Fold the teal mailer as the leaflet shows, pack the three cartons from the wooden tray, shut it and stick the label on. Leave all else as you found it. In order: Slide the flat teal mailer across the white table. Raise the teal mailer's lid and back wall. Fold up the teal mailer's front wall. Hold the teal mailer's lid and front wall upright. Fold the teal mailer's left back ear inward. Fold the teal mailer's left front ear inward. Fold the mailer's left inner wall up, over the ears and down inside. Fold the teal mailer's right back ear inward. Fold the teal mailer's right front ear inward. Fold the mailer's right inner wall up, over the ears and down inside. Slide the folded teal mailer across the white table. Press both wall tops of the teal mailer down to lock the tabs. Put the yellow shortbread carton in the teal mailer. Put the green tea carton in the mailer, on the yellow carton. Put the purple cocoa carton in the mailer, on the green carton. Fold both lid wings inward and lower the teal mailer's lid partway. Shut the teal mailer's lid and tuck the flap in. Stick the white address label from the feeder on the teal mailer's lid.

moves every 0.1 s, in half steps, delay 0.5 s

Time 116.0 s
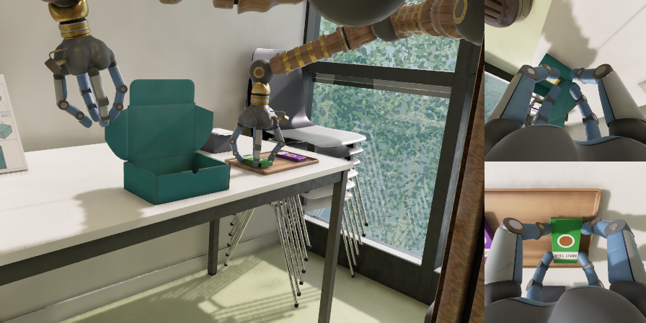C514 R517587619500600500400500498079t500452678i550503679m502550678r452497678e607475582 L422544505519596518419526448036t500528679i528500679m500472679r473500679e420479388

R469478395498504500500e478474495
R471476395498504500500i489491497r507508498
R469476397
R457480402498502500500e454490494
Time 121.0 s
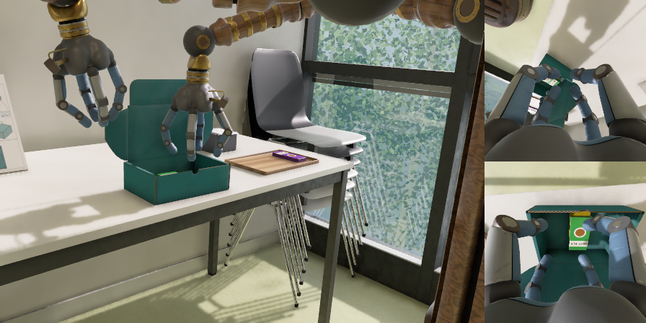C514 R478569551500600500400500505092t500443678i555500678m500555678r444500678e575458572 L422544505519596518419526448036t500528679i528500679m500472679r473500679e420479388

R575498568e567504511
R572500575e558504507
R564504581500498500500e550510506
R556504585e542518506
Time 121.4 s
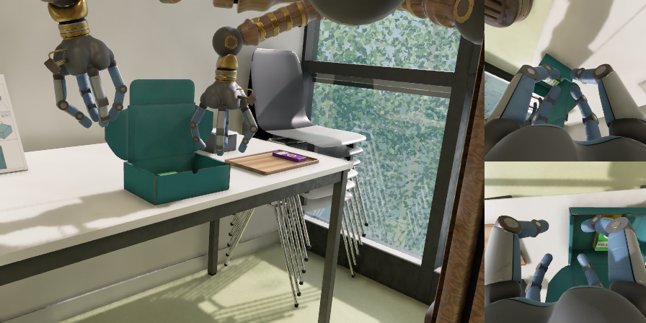C514 R495569566500600500400500504091t500444679i555500679m500555679r445500678e593456578 L422544505519596518419526448036t500528679i528500679m500472679r473500679e420479388

R554504585502498500500e534518504
R554506585502496500500e532518502
R554506585e528522503
R554504587500498498500e522524503
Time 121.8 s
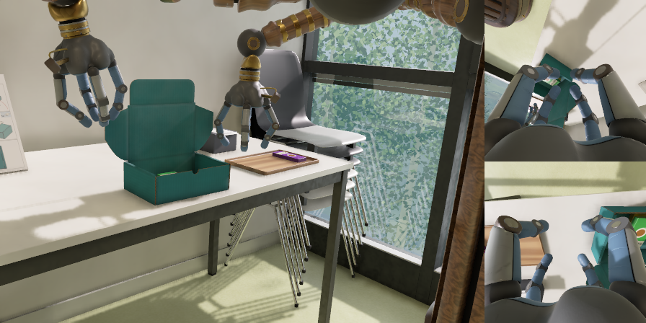C514 R510569583500600500400500504091t500444679i555500679m500555679r445500678e608456580 L422544505519596518419526448036t500528679i528500679m500472679r473500679e420479388

R552504586e516526503
R552506586502498500500e514528503
R552506586e512526501
R554504585502498500500e504524502
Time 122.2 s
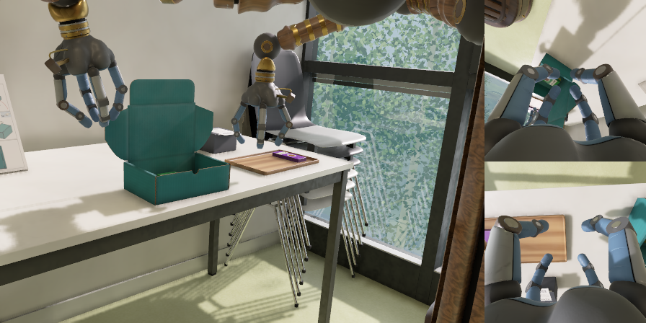C514 R522571603499600500400499502091t500444679i555500679m500555679r445500678e617459580 L422544505519596518419526448036t500528679i528500679m500472679r473500679e420479388

R554504585e500528502
R554504585502498500500e490530504
R552504586502496500500
R548504578
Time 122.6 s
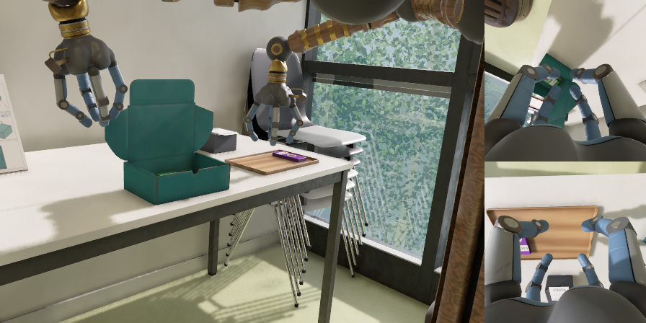C514 R533572623500600499400500500091t500444679i555500679m500555679r445500678e622464581 L422544505519596518419526448036t500528679i528500679m500472679r473500679e420479388

R530502547
hold
R500494498
hold
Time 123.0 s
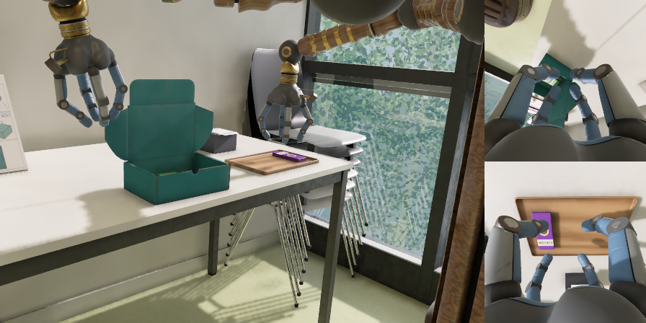C514 R544574642500600499400500498091t500444679i555500679m500555679r445500678e623470582 L422544505519596518418526448036t500528679i528500679m500472679r473500679e420479388

hold
hold
R498498496
R498496494
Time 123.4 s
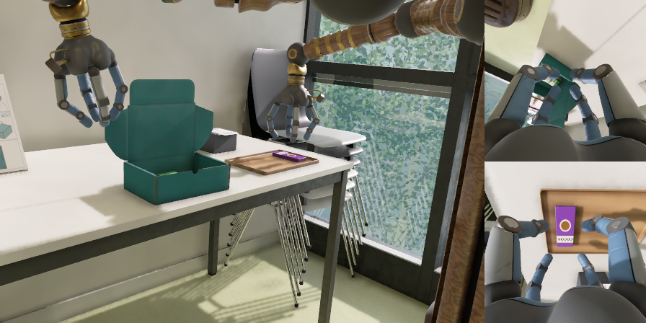C514 R549574651500600499400500497091t500444679i555500679m500555679r445500678e622473582 L422544505519596518418526448036t500528679i528500679m500472679r473500679e420479388

R498496496
hold
hold
hold
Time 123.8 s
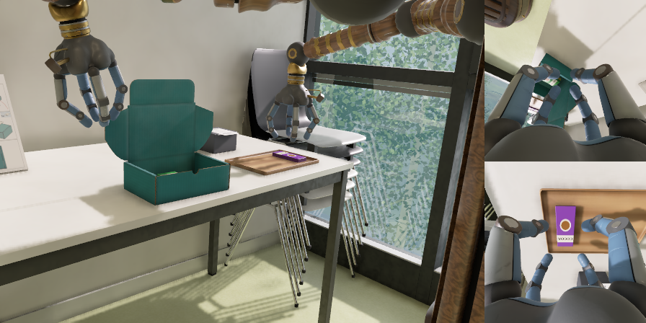C514 R549574651500600500400500497091t500444679i555500679m500555679r445500678e622473582 L422544505519596518418526448036t500528679i528500679m500472679r473500679e420479388

R502534498
R504570498e478544501
R502572498500502500500
R500548498
R500534496
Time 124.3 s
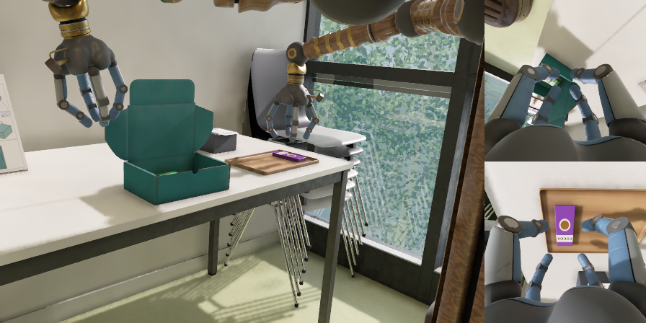C514 R549574651500600500400500497091t500444679i555500679m500555679r445500678e622473582 L422544505519596518419526448036t500528679i528500679m500472679r473500679e420479388

R502524496
R502512496
hold
hold
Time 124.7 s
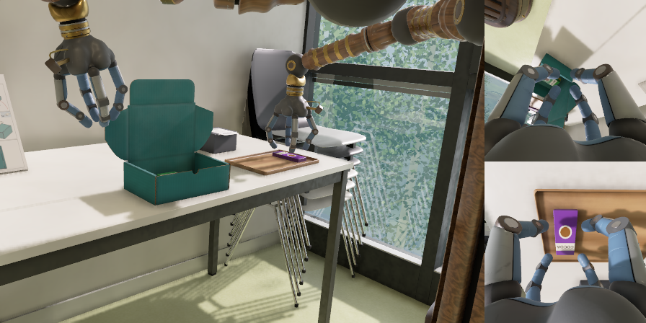C514 R549587652500600499400500498091t500444679i555500679m500555679r445500678e619481582 L422544505519596518419526448036t500528679i528500679m500472679r473500679e420479388

Rt500502500i498500500m500497500r502500500
Rt500504500i495500500m500495500r504500500
Rt500504500m500495500
Rt500504500i495500500m500495500r504500500
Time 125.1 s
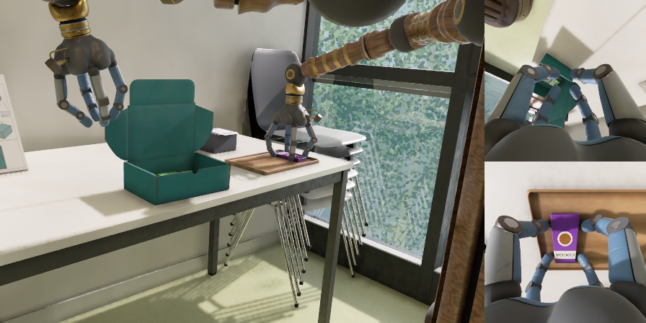C514 R549592651500600500400500498091t500444679i555500679m500555679r445500678e619483582 L422544505519596518419526448036t500528679i528500679m500472679r473500679e420479388

Rt500504500i495500500m500495500r504500500
Rt500504500m500495500r504500500
Rt500504500i496500500m500495500r504500500
Rt500501500i499500500m500499500r500501500
Rt500502499i496500499m500496499r504501499
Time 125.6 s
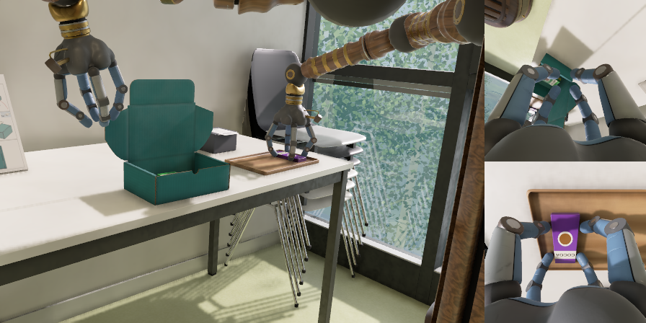C514 R549592651500600500400500498082t500449679i550500679m500550679r449500678e619483582 L422544505519596518419526448036t500528679i528500679m500472679r473500679e420479388

Rt500505498i491500497m500491497r508501498
Rt500507498i488499496m500488496r512500497
Rt500507498m499489496
Ri492498498m497491497r509502497
Ri492497498
hold
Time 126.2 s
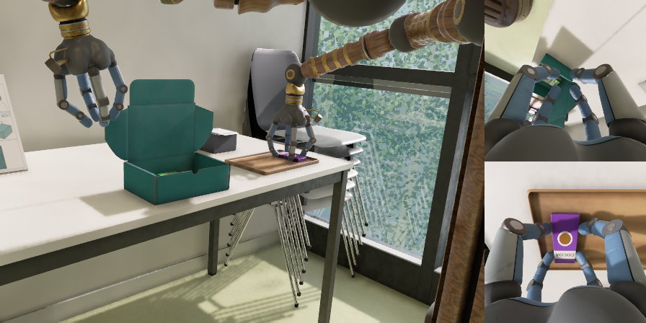C514 R549592651500600500400500498074t500452678i547500679m500546679r452500678e619483582 L422544505519596518419526448036t500528679i528500679m500472679r473500679e420479388

R500494498i492496498m496492498r508504498
R500480498
R500460496
R496436490e502464500
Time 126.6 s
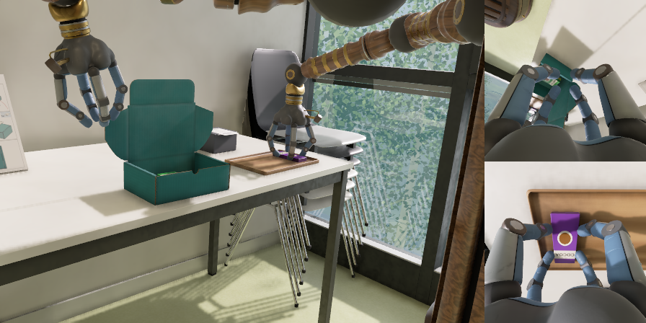C514 R549592651500600500400500498070t500454678i544502678m502543678r455498678e619483582 L422544505519596518419526448036t500528679i528500679m500472679r473500679e420479388

R487424479i492495497m495492497r508504497e500450500
R469440449e500456500
R454472420500502500500e498470500
R445488409e492480500
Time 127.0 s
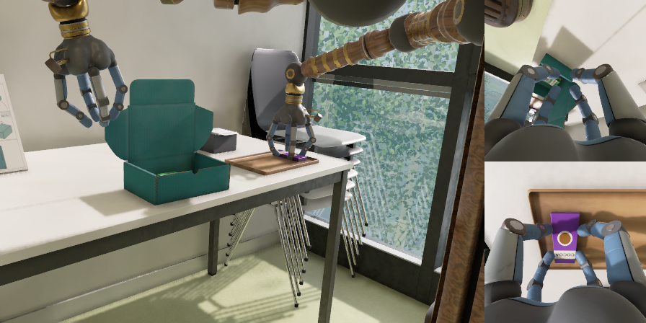C514 R549589651500600500400500498070t500454678i544501678m502543678r455498678e620481582 L422544505519596518419526448036t500528679i528500679m500472679r473500679e420479388

R443486409498502500500i492494498r508505498e488480499
R445486409498502500500e482480499
R445486409498502500500e474478499
R445486409498502500500e470482499
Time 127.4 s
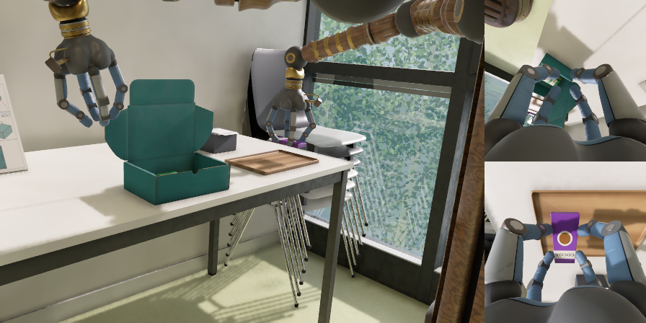C514 R545577643500600500400500498069t500454678i544501678m501543678r455498678e623470582 L422544505519596518418526448036t500528679i528500679m500472679r473500679e421479388

R445486409498502500500i492493497m494493498e468486500
R445486409500502500500e464488500
R445486409500502500500e458492500
R445488409498502500500r509506497e454490498
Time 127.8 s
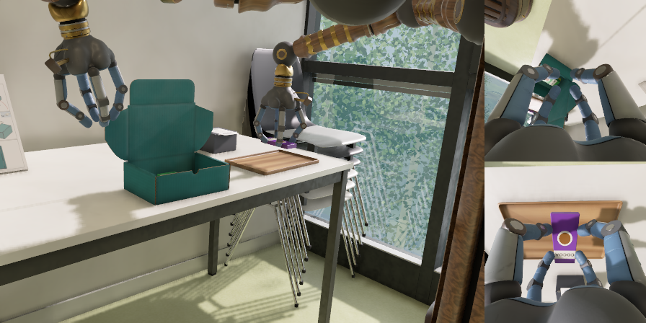C514 R533574623500600501400500500070t500454678i544501678m501543678r455498678e621463581 L422544505519596518419526448036t500528679i528500679m500472679r473500679e420479388

R446486411e452492498
R446486411498502500500e450492496
R446488411e442494495
R438492415e434500493
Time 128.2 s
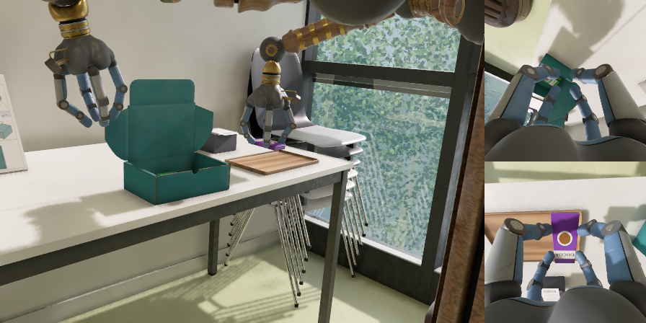C514 R522572603500600501400500502070t500454678i544501678m501543678r455498678e614459580 L422544505519596518419526448036t500528679i528500679m500472679r473500679e420479388

R430494423500502502500m493493497e426506492
R424496428e421514490
R422496430e415518486
R423498432e415518482
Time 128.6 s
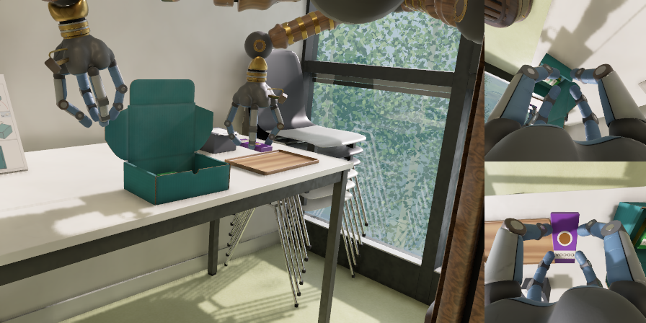C514 R510569583500600500400500504070t500454678i544501678m501543678r455498678e604455579 L422544505519596518419526448036t500528679i528500679m500472679r473500679e420479388

R421498432e415518478
R419498436e413520474
R417502440e412524470
R413510450e412532466
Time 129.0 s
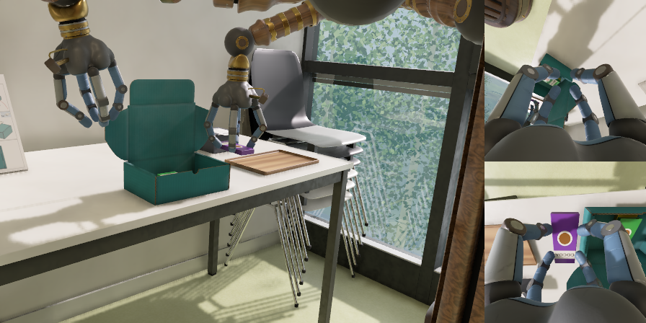C514 R494568566500600500400500505070t500454678i544501678m501543678r455498678e588456576 L422544505519596518419526448036t500528679i528500679m500472679r473500679e420479388

R418516462e416536464
R451512480i493493498m493493498r509507497
R486504495
hold
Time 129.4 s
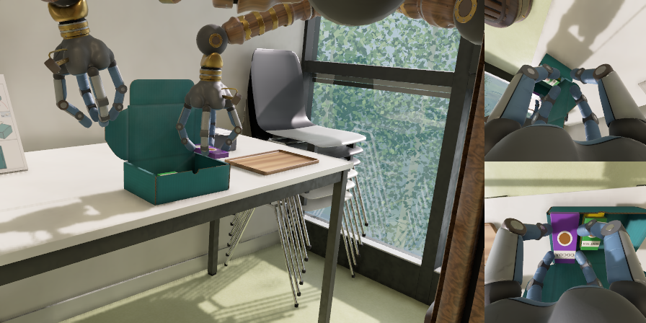C514 R476569551500600500400500505070t500454678i544501678m501543678r455498678e569459570 L422544505519596518419526448036t500528679i528500679m500472679r473500679e420479388

hold
hold
hold
R504498500
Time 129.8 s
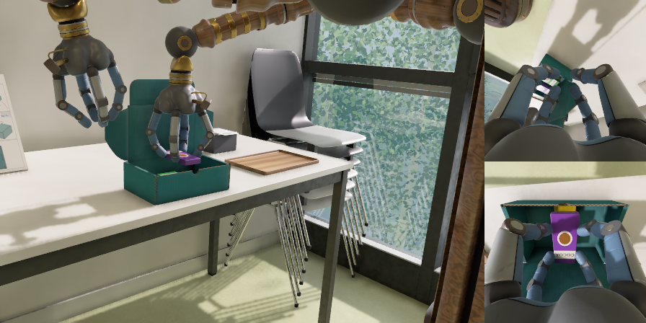C514 R462572544501600500400501505070t500454678i544501678m501543678r455499678e558464565 L421544505519596518419526448036t500528679i528500679m500472679r473500679e420479388

R504498502
R504498502
hold
hold
